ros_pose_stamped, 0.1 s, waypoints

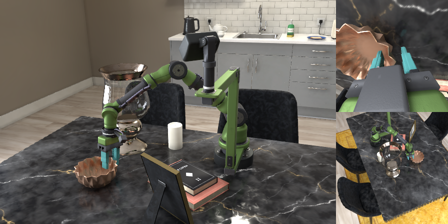R 449 283 833, 3 12 -99, -27 -95 -13, 46. Camera -237 1309 1502, 36 -87 -35, -93 -37 -3
pose: {position: {x: 0.4494, y: 0.2829, z: 0.8329}, orientation: {x: -0.989, y: 0.137, z: -0.007, w: 0.063}}
gripper: {position: 0.0464}

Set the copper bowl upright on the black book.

pose: {position: {x: 0.4496, y: 0.2836, z: 0.8305}, orientation: {x: -0.989, y: 0.137, z: -0.007, w: 0.064}}
